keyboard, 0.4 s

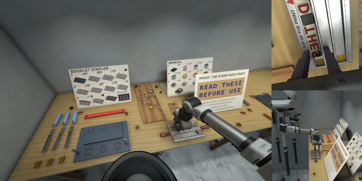R 265 583 281, 1 100 0, 17 0 -98, 31. Base. Camera 1419, 0 69 73, 100 0 0

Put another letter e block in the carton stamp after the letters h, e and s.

> r2 x4
